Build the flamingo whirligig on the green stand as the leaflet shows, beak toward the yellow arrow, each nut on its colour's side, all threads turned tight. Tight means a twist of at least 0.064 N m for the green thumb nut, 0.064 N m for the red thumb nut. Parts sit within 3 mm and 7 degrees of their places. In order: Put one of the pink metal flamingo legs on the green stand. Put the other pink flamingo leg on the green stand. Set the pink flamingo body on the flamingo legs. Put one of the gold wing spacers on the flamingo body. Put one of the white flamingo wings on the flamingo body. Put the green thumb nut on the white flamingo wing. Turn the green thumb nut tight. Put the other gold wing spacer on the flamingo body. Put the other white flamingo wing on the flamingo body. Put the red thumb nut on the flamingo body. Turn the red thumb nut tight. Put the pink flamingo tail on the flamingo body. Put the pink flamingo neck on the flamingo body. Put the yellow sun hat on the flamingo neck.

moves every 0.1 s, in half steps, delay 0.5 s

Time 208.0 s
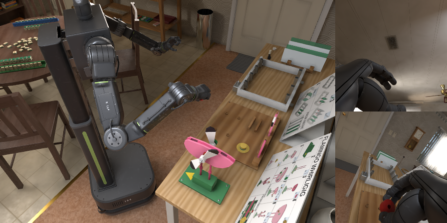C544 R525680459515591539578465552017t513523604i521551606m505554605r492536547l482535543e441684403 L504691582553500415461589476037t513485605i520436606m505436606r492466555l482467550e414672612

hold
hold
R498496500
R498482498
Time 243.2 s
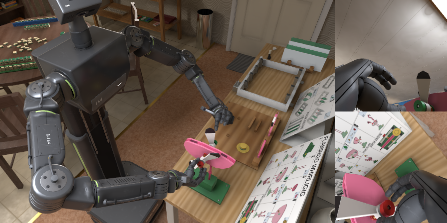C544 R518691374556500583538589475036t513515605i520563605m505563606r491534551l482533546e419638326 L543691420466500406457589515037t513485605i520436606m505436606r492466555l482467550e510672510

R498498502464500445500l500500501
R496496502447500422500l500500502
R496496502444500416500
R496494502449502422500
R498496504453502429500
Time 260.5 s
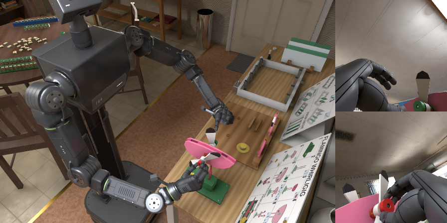C544 R519691374555501584577460450017t512524604i520554605m505553605r492534549l482533545e407698372 L543691421466500406457589515037t513485605i520436606m505436606r492466555l482467550e510672510

R493504491545502569500t503515496r500501499l500501499
R493504489545502571500
R495504490553502584500
R495502492562500596500
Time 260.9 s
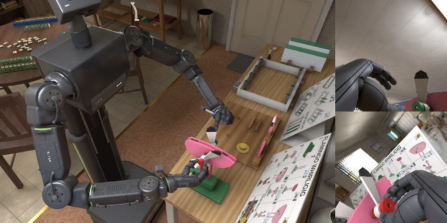C544 R519690376555499584582518446017t512524604i520554605m505553605r492534548l482534544e402681344 L543691420466500406457589515037t513485605i520436606m505436606r492466555l482467550e510672510

R496500494553498584500
R496500498534498556500
hold
hold
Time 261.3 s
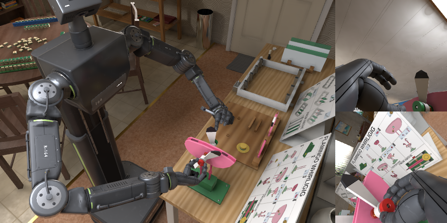C544 R519691375556498583567560456017t512524604i520554605m505553605r492535547l482535543e412651327 L543691420466500406457589515037t513485605i520436606m505436606r492466555l482467550e510672510

R498498502
hold
hold
R500498500t502510498i499494499m500496499r500501500
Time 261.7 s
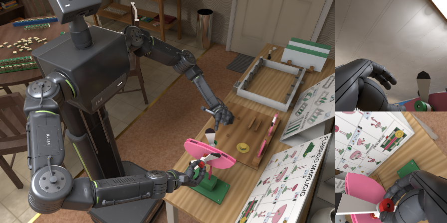C544 R518691374557499582539588474017t512524604i520554606m505553605r492535547l482535543e419638326 L543691420466500406457589515037t513485605i520436606m505436606r492466555l482467550e510672510

R502500498t500502500i500499500m500499500r500501500
Rt500499500i500501500m500501500r500499500
R500500498496500494500t500499500i500502500m500501500r500499500
R498498500474500464500t500499500i500502500m500502500
R498498502453500431500t500498500i500503500m500503500
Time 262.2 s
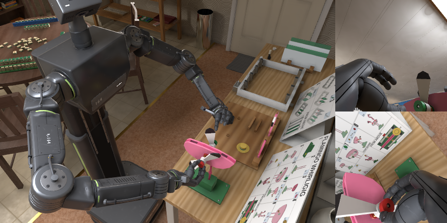C544 R518691374556499583538589475017t512524604i520554606m505553605r492535547l482535543e420638326 L543691420466500406457589515037t513485605i520436606m505436606r492466555l482467550e510672510

R496496504444500416500t500493500i500507500m500507500r500500502l500500501
R496496504446502416500m500507500r500498503l501498502
R496494502451502425500t501496500r500499505l500498504
R496496502453502427500l500499503e423700601
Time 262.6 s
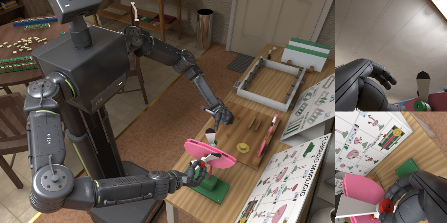C544 R519691373556499583542586472021t512522605i520556606m505555605r492535547l482535543e419639326 L543691420466500406457589515037t513485605i520436606m505436606r492466555l482467550e510672510

R496498498453504429500r500500502l500500502
R493502491451506427500i500500499r500500502l500500501e454696679
R491504487447506420500l500500501e484668701
R489508489440506406500r500500502l500500501e526628708
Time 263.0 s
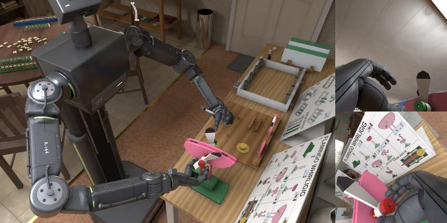C544 R519691375554499584573549453034t512516605i520562606m505562605r492534550l482533545e410658329 L543691420466500406457589515037t513485605i520436606m505436606r492466555l482467550e510672510

R488508493433504393500r500500502l501500503e566584681
R490506497428504383500e597538633
R492502501433504391500
R494498502455504423500
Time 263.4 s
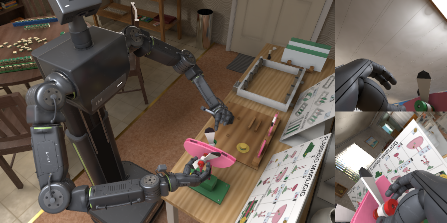C544 R520690375554501584584502446035t513516605i520562605m505563605r492534553l482533547e402688352 L543691420466500406457589515037t513485605i520436606m505436606r492466555l482467550e510672510

hold
hold
hold
hold
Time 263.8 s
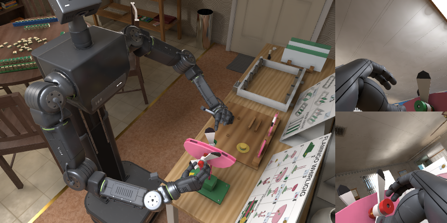C544 R519691374555502584570445455035t513516605i520563605m505563605r492534555l482533550e409698373 L543691420466500406457589515037t513485605i520436606m505436606r492466555l482467550e510672510

R500498500t500502500i500499500m500498500
R502498500t500506500i500496500m500495500
Rm500495500
Rt500505500i500496500m500495500
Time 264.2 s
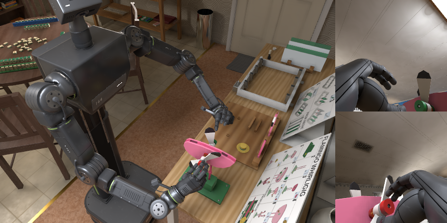C544 R518691374556499583553423463035t513516605i520563605m505563605r492534555l483533550e418697378 L543691420466500406457589515037t513485605i520436606m505436606r492466555l482467550e510672510

Rt500505500i500496500m500495500
R496498500504500506500t500505500i500496500m500495500
R498498500524500536500t500505500i500496500m500495500
R498498500547498571500t500500499i500496500m500500499
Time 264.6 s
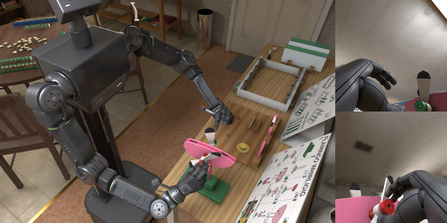C544 R519691374556499583553423463027t513520605i520560605m505559605r492534555l483533550e419697378 L543691420466500406457589515037t513485605i520436606m505436606r492466555l482467550e510672510

R496498500568500599500i500496500m500500499e402498431
R496498500575500609500t500504499i499500500m500497499
R496498502569502601500t501510498i499499500m499494499l500500499
R496498502562502588500t501516497i499497499m499492498r500500498l500500498
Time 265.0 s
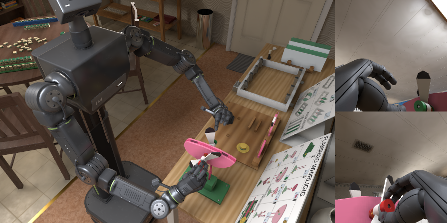C544 R519691374556500583556427462020t513523605i520555605m506555606r492534555l483533550e417698378 L543691420466500406457589515037t513485605i520436606m505436606r492466555l482467550e510672510

R496500502555502578500t502518495i499494498m499491497
R494500500549502573500i499493498r500500497l500500498
R492504495547502571500t501516495l500500498
R491506491547502571500i499494498r500500498
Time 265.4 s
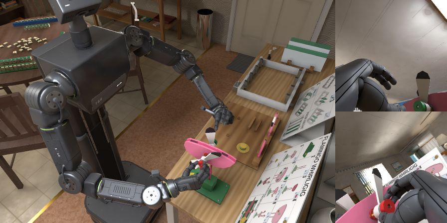C544 R519691374555501584583485446019t513523605i520554605m506555606r492534555l482533550e403694362 L543691421466500406457589515037t513485605i520436606m505436606r492466555l482467550e510672510

R493506491551502578500r500500498l501500498
R494504494558500592500
R496502496558498592500r500500498l500500498
R498500496541498569500
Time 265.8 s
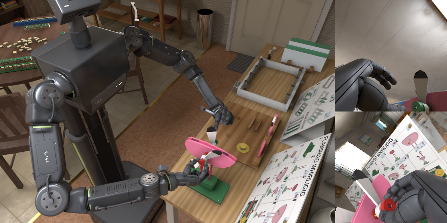C544 R519690375555499584579534449017t513525605i520553605m505555605r492534552l482533547e406668334 L543691420466500406457589515037t513485605i520436606m505436606r492466555l482467550e510672510

R498498500t500516495r499500498l500500498
hold
hold
R498498504500500502500r500501499l500501499
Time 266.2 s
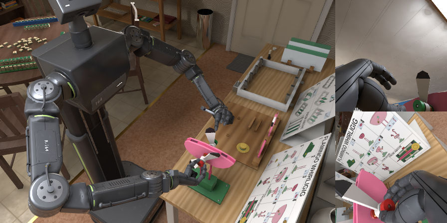C544 R518691374556498583552578466017t513525605i520553605m505555606r492533550l483533545e416643326 L543691420466500406457589515037t513485605i520436606m505436606r492466555l482467550e510672510

hold
hold
hold
hold
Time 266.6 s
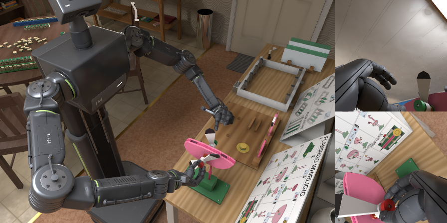C544 R518691374556499583539589474017t512525605i520553605m505555606r492533549l482533544e420637326 L543691420466500406457589515037t513485605i520436606m505436606r492466555l482467550e510672510

hold
Rr500501499l500501500
R498500502
hold
hold
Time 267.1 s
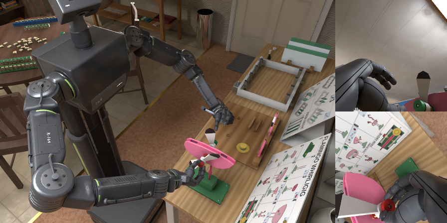C544 R518691374556500583538589474017t512525605i520553605m505555606r492534548l482534543e420637326 L543691420466500406457589515037t513485605i520436606m505436606r492466555l482467550e510672510

Rt500510497i499497499m500494498r500501500
R500502500t500502500i500499500m500499500r499500500
Rt500499500i500501500m500501500r500499500
R500502500496500494500t500499500i500502500m500502500r500499500
R498500502476500464500t500499500i500503500m500503500
R498498504455500431500t500499499i500503500m500503500
R496498504444500416500t500494499i500508500m500507500r500500502l500499502
R496496502445500418500t499493499i500506500r500499503l500498503
R496494502451502425500i500505500r500501504l500498505
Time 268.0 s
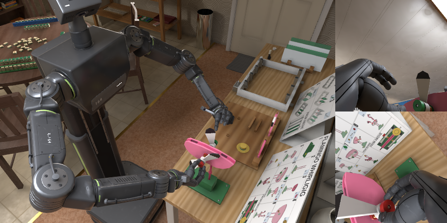C544 R519692374556500583539589474021t513521605i520554605m505556606r492535547l482535543e420637326 L543691420466500406457589515037t513485605i520436606m505436606r492466555l482467550e510672510

R498494500453502429500t500498500r500500505l500500503e423694597
R496498496453504429500t500501500l500500503e430706640
R493500491453506429500m501500499r500499503
R491504487451506425500r500500502
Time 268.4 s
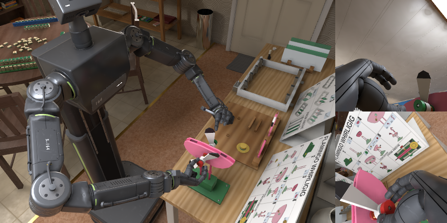C544 R519692375555499584568559456033t513516604i520561605m505562606r492534549l482534545e413651327 L543691420466500406457589515037t513485605i520436606m505436606r492466555l482467550e510672510

R489506487444506412500l501500501
R489508491435504397500r500500501e558590684
R490506495428504385500e591544638
R492502499429504387500e603508581
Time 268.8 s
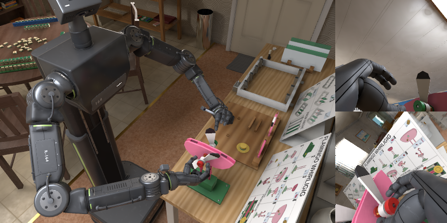C544 R520690376554500584583516447036t513515604i520563605m505563606r492534554l481533549e403681344 L543691420466500406457589515037t513485605i520436606m505436606r492466555l482467550e510672510

R494498502449504416500
R496496502473504452500
R496496502
hold
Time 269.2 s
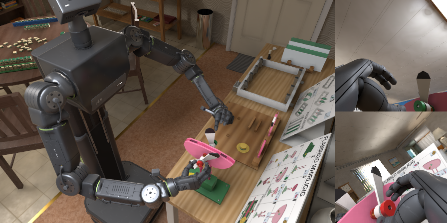C544 R518691374554502584576457452035t513515604i520563605m506563605r492534555l482533549e408698373 L543691421466500406457589515037t513485605i520436606m505436606r492466555l482467550e510672510

hold
hold
Rt500505500i500496500m500496500
R496498500
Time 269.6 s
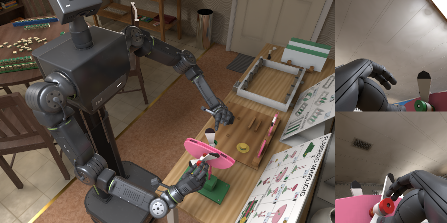C544 R518691375556500583553424463035t513515604i520563605m506563605r492534555l482533550e418698378 L543691420466500406457589515037t513485605i520436606m505436606r492466555l482467550e510672510

Rm500496500
Rt500504500i500496500m500496500
Rt500504500m500496500
R498498500504500504500i500496500m500496500
R498498500524498536500t500504500i500496500m500496500
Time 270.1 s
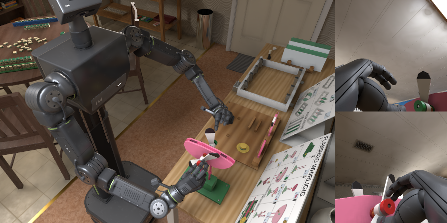C544 R518691375556500583553423464031t513517604i520561605m506562605r492534555l482533550e418698378 L543691420466500406457589515037t513485605i520436606m505436606r492466555l482467550e510672510

R498498498547498571500t500499500m499500500
R498498498568498599500m500501500e402496431
R498496500575500609500t501506499m500497499
R498498502569502601500t501512497i499497499m500494498r500500498l500500498
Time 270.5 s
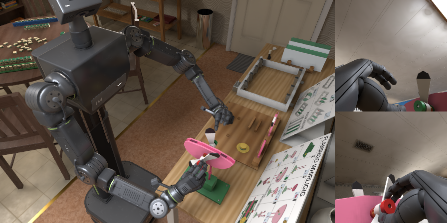C544 R518691375556500583553423464022t513522604i520556605m506557605r492534555l482533550e418698378 L543691420466500406457589515037t513485605i520436606m505436606r492466555l482467550e510672510

R498500502560504588500t501516495i499495498m499492497
R496500500553504576500t501514496r500500497
R494500500549502571500i499494498m500492497l501500498
R492504495547502569500r500500498
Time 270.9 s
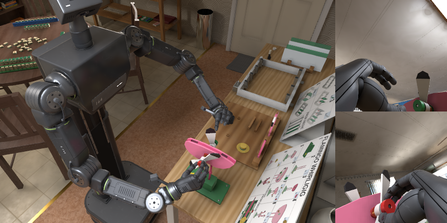C544 R519691375555501584576459451021t512521605i520553605m505556605r492534555l482533550e406697370 L543691421466500406457589515037t513485605i520436606m505436606r492466555l482467550e510672510

R493506491545502569500t500511497i499495499m500493498r500500498l500500498
R493508489547502575500t500513496m499492498r500500498l500500498
R495506492554500588500r500500498
R496504494560500594500r500500498l500501498
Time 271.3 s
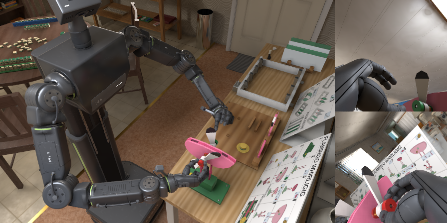C544 R519690376555499584582517446017t513525604i520553605m505555605r492534553l482533548e403677341 L543691420466500406457589515037t513485605i520436606m505436606r492466555l482467550e510672510

R496502496545498573500i500495498r500500498
R498500498527498544500
R498500502509498519500
Rt500511497i499497499m500493497r500501499l500501499
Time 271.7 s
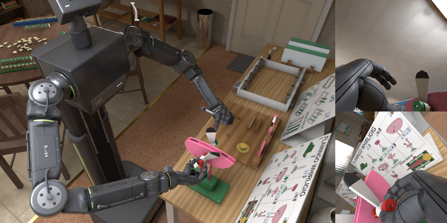C544 R519691375556498583567559456017t513525604i519552605m505555605r492534551l482533545e414649327 L543691420466500406457589515037t513485605i520436606m505436606r492466555l482467550e510672510

Rt500509498i499498500m501494498
hold
Rr499501499
Ri500497499
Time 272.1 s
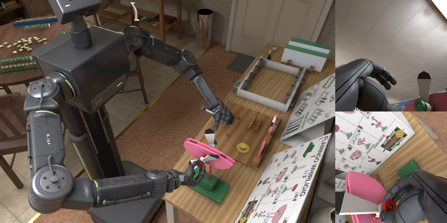C544 R519691374557499582540588474016t513525604i520552604m505555605r492534549l482534544e420638326 L543691420466500406457589515037t513485605i520436606m505436606r492466555l482467550e510672510

Rt499507498i500498499m500496498r500501500
R496502500t500502500i500499500m500499500r501500500
Rt500499500i500501500m500501500
R496504500t500499500i500502500m500502500r500499500
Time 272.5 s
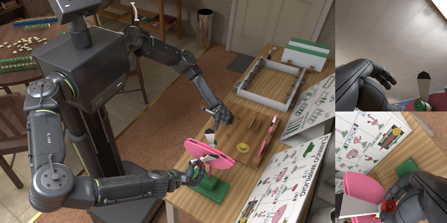C544 R519691374556500583538589474017t513524604i519552605m506555605r491535547l482535543e420637326 L543691420466500406457589515037t513485605i520436606m505436606r492466555l482467550e510672510

R496502502495500492500t500499500i500503500m500503500
R498500502476500464500t500499499i500503500m500503500
R498498502456500435500t499495499i500507500m500506500r500500502l500500501
R498498504447500420500t499494500i500507501l500499503
R496496502447500420500t499494500r500499505l501497504
R496494504451502425500t499498500i500503500r500499503l500499503
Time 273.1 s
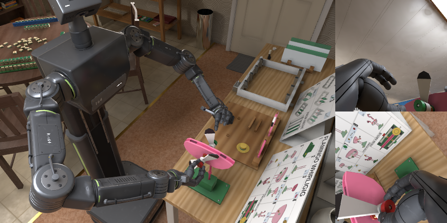C544 R518692374556500583538589474022t513521605i520554605m506556605r492535547l482535543e420638326 L543691420466500406457589515037t513485605i520436606m505436606r492466555l482467550e510672510

R496494500453502429500t500501500e422692593
R496498498455504431500r500500502l500500501e429704634
R495500490454506433500l500500501
R493502487451506425500m499500500r499500503l501499503
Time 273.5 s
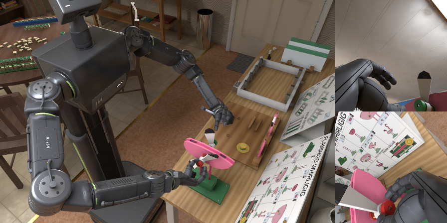C544 R519692375555499583563565459033t513516604i520561605m506562605r492534549l482535545e413651327 L543691420466500406457589515037t513485605i520436606m505436606r492466555l482467550e510672510

R491504489444506410500e516640714
R491506491437504398500e553596692
R490506495431504391500l500500501e583550644
R492502497444506408500e580518590
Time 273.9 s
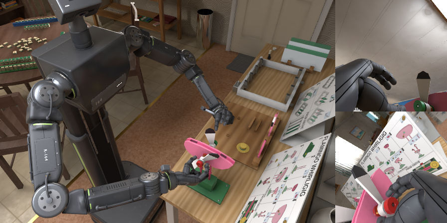C544 R519691376554500584582524448035t513516604i520563605m506563605r492533553l482533547e402680343 L543691420466500406457589515037t513485605i520436606m505436606r492466555l482467550e510672510

R494500500464504439500
hold
hold
R496498502
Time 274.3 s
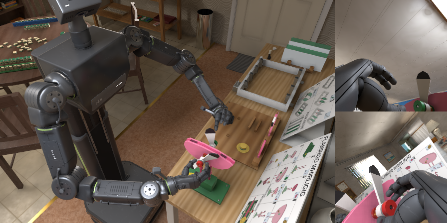C544 R518691375554501584580468449034t513516604i520563605m505563605r491533555l482533550e407698372 L543691420466500406457589515037t513485605i520436606m505436606r492466555l482467550e510672510

hold
Rt500503500i500497500m500496500
R498498500t500505500i500496500m500495500
Ri500496500m500495500
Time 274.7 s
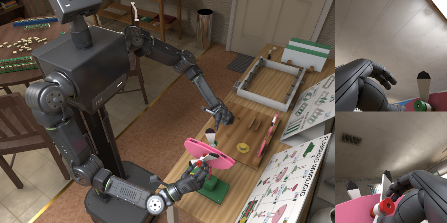C544 R518691374556500583563435458034t513516604i520563605m505563605r491533555l482533550e414699378 L543691420466500406457589515037t513485605i520436606m505436606r492466555l482467550e510672510

Rt500504500i500496500m500495500
Rt500504500i500496500m500495500
Rt500504500i500496500m500495500
Rt500502500i500496500m500494500
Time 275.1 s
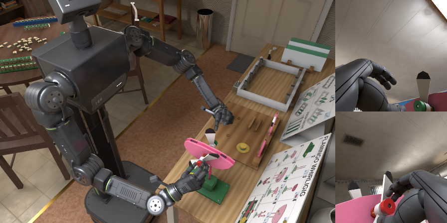C544 R518691375556500583562434458031t513517604i520561605m505561605r491533555l482533550e414698378 L543691420466500406457589515037t513485605i520436606m505436606r492466555l482467550e510672510

Rt500499500i500496500m500500499
Ri500496500
Ri500495500
Rt500506499i500499500m500496500
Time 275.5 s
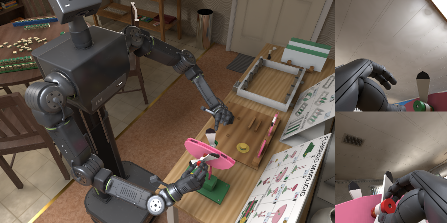C544 R518691375556500583562434458021t513522605i520556605m505555606r491533555l482533550e414698378 L543691420466500406457589515037t513485605i520436606m505436606r492466555l482467550e510672510

Rt500511498i499498499m500494499r500501498l500500498
Rt500510498r500500497
Rl501500498
Rt500510498i500496499m500495498r500500498l501501498
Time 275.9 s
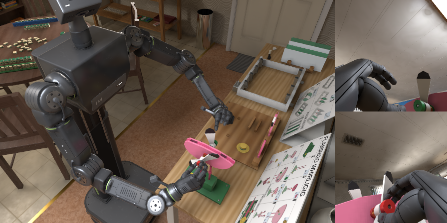C544 R518691375556500583562434458021t513520605i520553605m505555605r491533555l482533550e414698378 L543691420466500406457589515037t513485605i520436606m505436606r492466555l482467550e510672510

Rt500511497i500495498m500494497r500500498
R496498500505500508500r500500498l500500498
R498498498527500542500m500494498r500500498l500500498
R498498498553500576500r500500498
R500496500568500599500e416464380
R500494504573500605500t501513497i499495499m500492497r500501498l500501498
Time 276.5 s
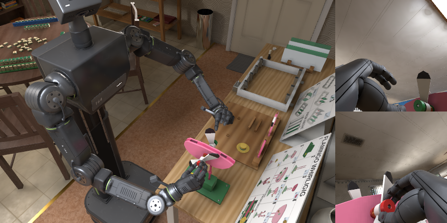C544 R518691375556500583562434458018t513523605i520552605m505553605r491534552l482534547e414698378 L543691420466500406457589515037t513485605i520436606m505436606r492466555l482467550e510672510

R498496502568502597500t502514496i499494498
R496500500560502586500t502515495m499491496
R492504495551504576500r500501499l500501499
R492504493549502575500t502515496
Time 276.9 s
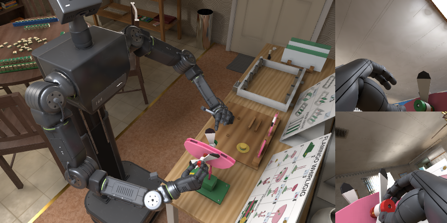C544 R518691375555501583576459450018t513523604i520552605m505553605r492534550l482534545e409699375 L543691421466500406457589515037t513485605i520436606m505436606r492466555l482467550e510672510

R493506491554502586500m500492497r500501499
R493506487560502594500
R495504488547502577500
hold
